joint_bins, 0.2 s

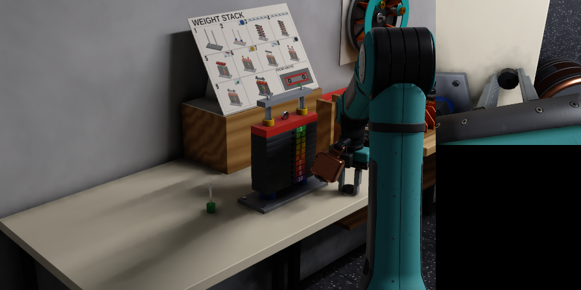R joints 42 9 111 0 59 -151, 530 -429 15, 0 0 -100, -95 -32 0, 32. Camera -451 761 719, 74 -57 -35, -61 -79 -3

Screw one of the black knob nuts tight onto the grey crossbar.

128 126 126 128 132 128 0
